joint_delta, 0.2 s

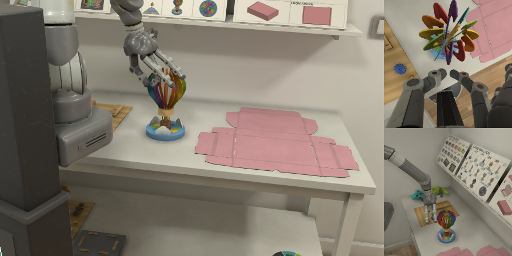R joints -53 9 -42 128 -21 42 103, 497 45 229, 21 -16 -96, -9 -99 15, 6, tips 0 -15 175, 30 124 156, 0 14 178, -30 125 157. Torso joints 780. Base. Camera -609 -752 666, 80 45 -41, 51 -86 5

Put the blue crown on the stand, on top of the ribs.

R502483505509492489470501t500499500i500500500m500500500r500501499 B500500500
